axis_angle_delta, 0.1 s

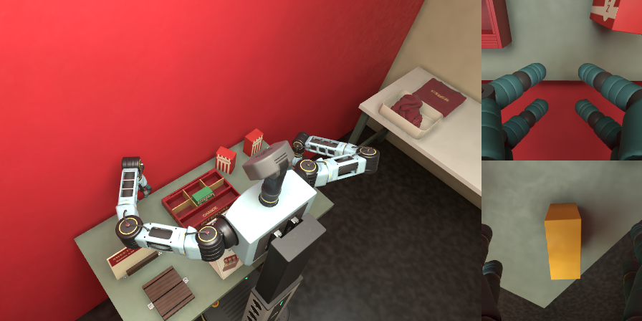R 250 -424 141, 0 1 -100, 62 -79 -1, 112, tips 19 -66 131, 19 66 131, -19 66 131, -19 -66 131. L 549 258 177, 0 0 -100, 1 100 0, 26, tips 19 21 131, 19 -21 131, -19 -20 131, -19 21 131. Base. Camera -325 562 1548, 43 -45 -78, -64 -76 9

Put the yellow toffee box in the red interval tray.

right position: -2.2 -2.7 -0.1; rotation: -0.18 0.20 0.96 2.7; thumb: 0.0 0.0 0.0; index: 0.0 0.0 0.0; middle: 0.0 0.0 0.0; ring: 0.0 0.0 0.0
left position: 0.0 0.0 0.0; index: 0.0 0.0 0.0; middle: 0.0 -0.1 0.0; ring: 0.0 0.1 0.0
base: 0.0 0.0 0.0
